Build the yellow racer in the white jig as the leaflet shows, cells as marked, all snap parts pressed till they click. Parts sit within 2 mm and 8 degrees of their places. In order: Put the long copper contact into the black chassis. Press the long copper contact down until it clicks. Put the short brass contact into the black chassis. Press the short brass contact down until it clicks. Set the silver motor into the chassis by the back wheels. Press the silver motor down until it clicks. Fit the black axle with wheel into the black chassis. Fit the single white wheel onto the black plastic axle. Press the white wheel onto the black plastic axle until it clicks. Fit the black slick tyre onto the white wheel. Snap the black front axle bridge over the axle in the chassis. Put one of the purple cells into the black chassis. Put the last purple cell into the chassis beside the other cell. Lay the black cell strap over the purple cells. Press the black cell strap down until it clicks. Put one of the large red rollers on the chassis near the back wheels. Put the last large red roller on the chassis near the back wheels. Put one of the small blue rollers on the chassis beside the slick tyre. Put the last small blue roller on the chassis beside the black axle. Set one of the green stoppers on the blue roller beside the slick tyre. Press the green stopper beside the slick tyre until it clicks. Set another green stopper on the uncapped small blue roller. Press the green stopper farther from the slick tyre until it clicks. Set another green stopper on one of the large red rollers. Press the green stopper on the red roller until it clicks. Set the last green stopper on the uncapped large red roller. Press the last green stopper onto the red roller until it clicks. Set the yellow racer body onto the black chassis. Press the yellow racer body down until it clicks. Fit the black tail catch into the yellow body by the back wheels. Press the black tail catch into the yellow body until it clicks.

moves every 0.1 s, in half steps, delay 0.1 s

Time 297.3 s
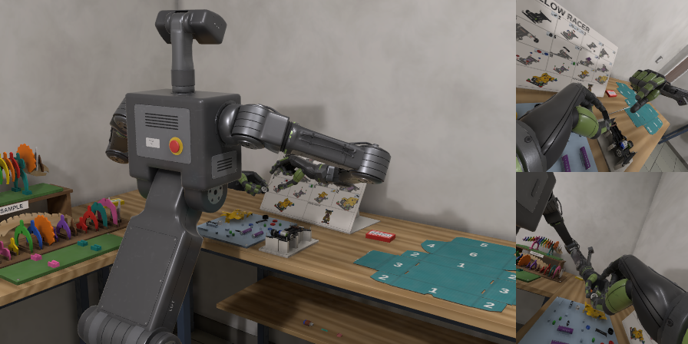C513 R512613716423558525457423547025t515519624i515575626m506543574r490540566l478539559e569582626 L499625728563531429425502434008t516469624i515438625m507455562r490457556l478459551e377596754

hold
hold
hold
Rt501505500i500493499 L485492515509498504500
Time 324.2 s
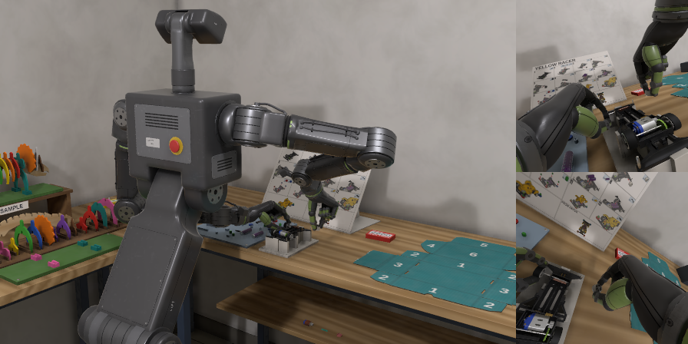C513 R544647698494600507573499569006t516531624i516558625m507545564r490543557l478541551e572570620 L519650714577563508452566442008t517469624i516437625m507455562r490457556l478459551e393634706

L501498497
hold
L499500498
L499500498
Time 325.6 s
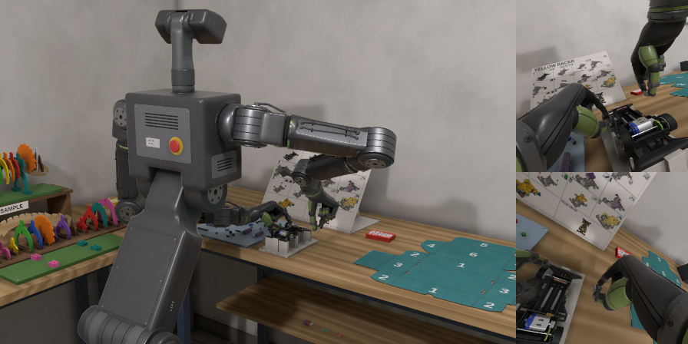C513 R544647698491599506575503566006t515531624i516559626m507545564r490543557l478541551e572569621 L520650713577564508452566443008t517469624i516437625m507455562r490457556l478459551e395634705

R499504503478536543500 L504498495
R499506503477540546500 L503498496
R497506504477540546500t502509497i502491497 L501498497
R496506502478540548500t502508498i501492498 L499498498
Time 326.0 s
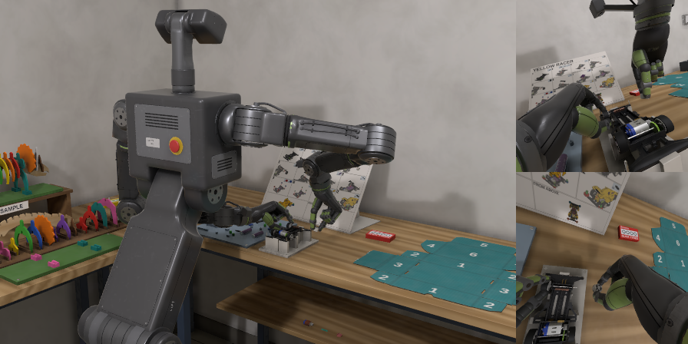C513 R543648698462592497583536543006t515531624i516559626m507545564r490543557l478541551e572568624 L521650712577564508451566443008t517469624i516437625m507455562r490457556l478459551e396635704

R498508501481542550500
R497510499488540549500
R496510497493540551500
R495510496497540551500t500509498i501491497e497512477
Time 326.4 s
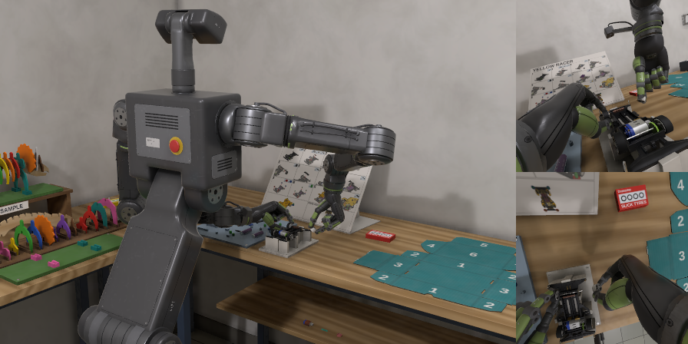C513 R542650699430571503571569512006t516531624i516559626m507545564r490543557l478541551e572569624 L521650712577564508451566443008t517469624i516437625m507455562r490457556l478459551e396635704

R495510494500540552500
R493510495505540552500t500508498
R493512495509542552500
R489512497511542551500t501510497i501490497r500500499
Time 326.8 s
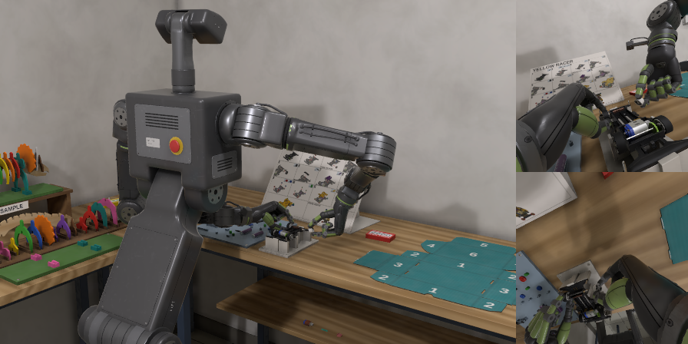C513 R541651699412539528539592495006t516531624i516559626m507545564r490543557l478541551e571574618 L521650712577564508451566443008t517469624i516437625m507455562r490457556l478459551e396635704

R488510499511540546500t501509497i501491497
R484506504508530537500t501508498i501492498m500500499
R480504508506520524500
R484500508504510512500
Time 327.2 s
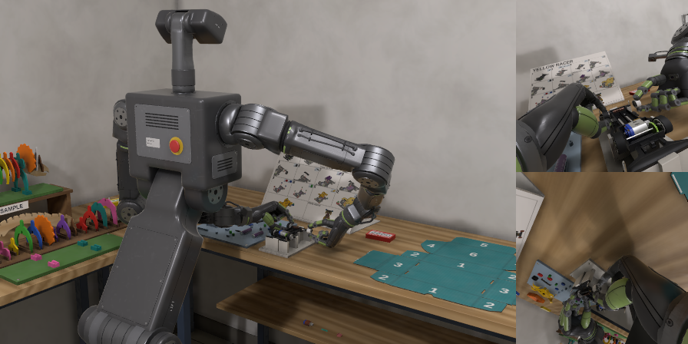C513 R539653700416506554504600496006t516531624i516559626m507545564r490543556l478541551e568581613 L521650712577564508451566443008t517469624i516437625m507455562r490457556l478459551e396635704

hold
R497498499m500500501
hold
hold
hold
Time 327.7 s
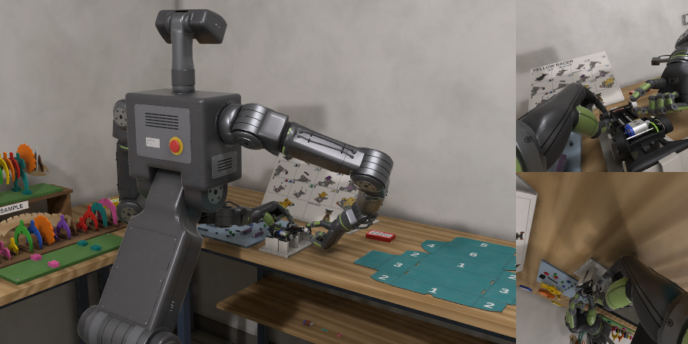C513 R537653701418500558499600498006t516531624i516559626m507545564r490543556l478541551e567582612 L521650712577564508451566443008t517469624i516437625m507455562r490457556l478459551e396635704

R496496500501502502500
R492496502503504505500
R492498502
R492498502
hold
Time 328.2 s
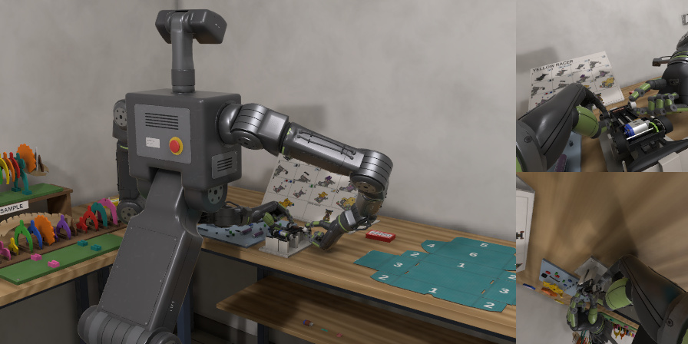C513 R536653701419498559496600499006t516531624i516559626m507545564r490543556l478541551e567583612 L521650712577564508451566443008t517469624i516437625m507455562r490457556l478459551e396635704

R495498503
hold
Rt501509498i502491497
R496496502t501511497i502489496
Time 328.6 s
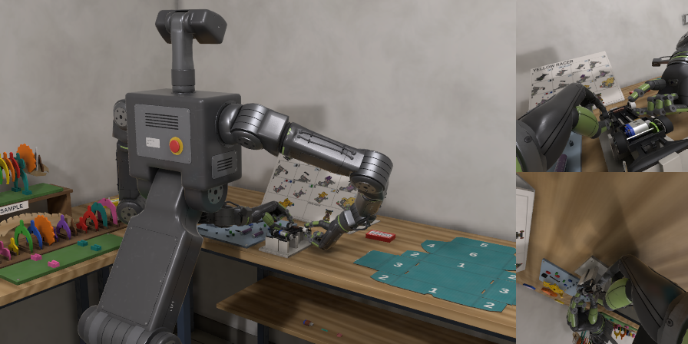C513 R536653702419498559496600499006t516531624i516559626m507545564r490543556l478541551e567583612 L521650712577564509452566443008t516469624i516437625m507455562r490457556l478459551e396635704

R495496503t501513496i502487495m500500499l500501500
Rt501514496i502486495
R494496501t502516495i503485495
Rt502518494i503483494
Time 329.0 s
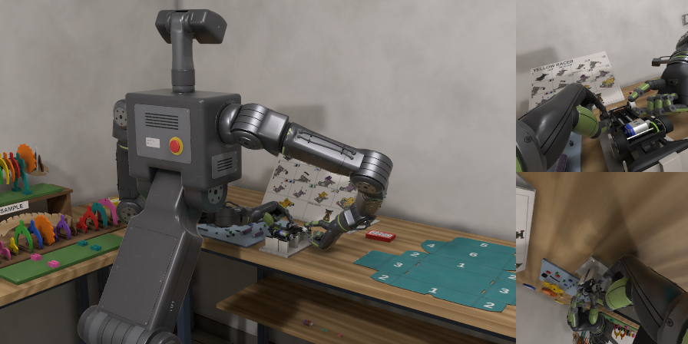C513 R536653702419498559496600499005t515531624i516558626m507545563r490543556l478542551e567583612 L521650712577564509452566443008t516469624i516437625m507455562r490457556l478459551e396635704

R494498501
R494500501i502483493
R495500503
hold
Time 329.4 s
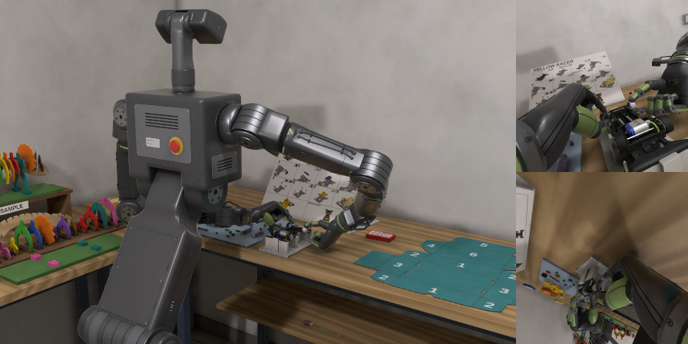C513 R536653702419498559496600499005t516532624i516558626m507545563r490543556l478542551e567583612 L521650712577564509452566443008t516468624i516437625m507455562r490457556l478459551e396635704

R496496505
hold
R495494503
R494494501 L499498498500500500500
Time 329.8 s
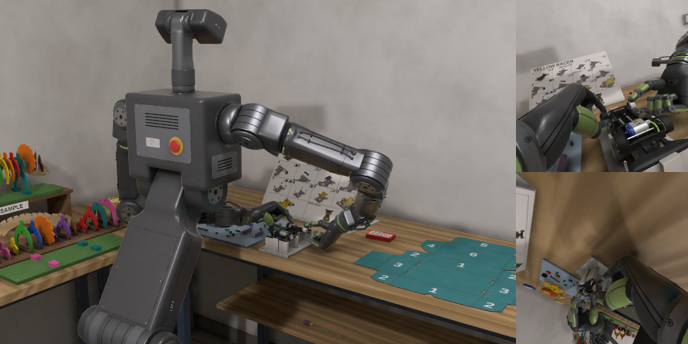C513 R536653702419498559496600499005t515532624i516558626m507545563r490543556l478542551e567583612 L521650712577564509452566443008t516469624i516437625m507455562r490457556l478459551e396635704

R497498499 L497498499
R496498502
hold
hold
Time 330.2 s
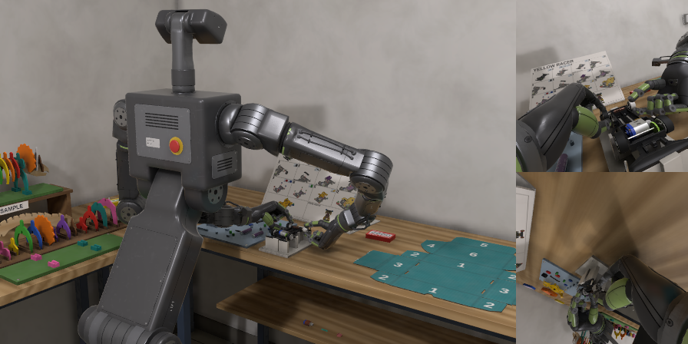C513 R536653702419498559496600499005t515532624i516558626m507545563r490543556l478542551e567583612 L521650712577564509452566442008t516469624i516437625m507455562r490457556l478459551e396635704

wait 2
R497496499
R498496496
R500496496
R503498496t502512497i502488496
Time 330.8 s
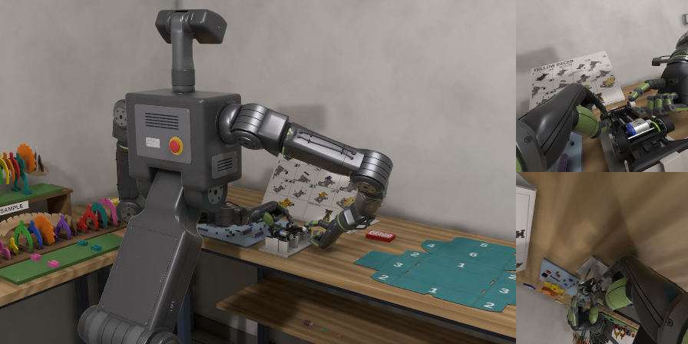C513 R536653702419498559496600499005t516532624i516558626m507545563r490543556l478542551e567583612 L521650712577564509452566442008t516469624i516437625m507455562r490457556l478459551e396635704

Rt502507498i501493498
R499498498
Rt501508498
Rm500500501
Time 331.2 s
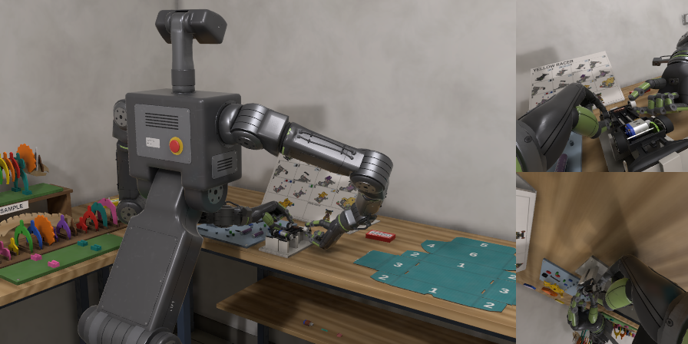C513 R536653702419498559496600499006t516531624i516559626m507545563r490543556l478542551e567583612 L521650712577564509452566442008t517469624i516437625m507455562r490457556l478459551e396635704

hold
hold
R496500500500502500500
R493500499499504498500
R493500499498504496500
